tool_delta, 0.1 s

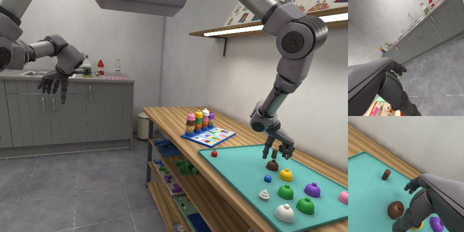R 457 364 810, 0 100 0, 98 0 19, 83, tips 15 -2 125, 25 96 126, 5 95 125, -11 40 66, -27 38 59. L -498 204 912, -23 97 5, 75 21 -63, 96, tips 15 12 123, 26 -105 124, 5 -106 125, -16 -106 122, -40 -102 103. Base. Camera 1211, 2 27 96, 100 -8 0

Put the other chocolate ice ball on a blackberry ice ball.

R500497527500500500485t500508500i499492500m500490500r500500500l500500500 L499499500 B500500500
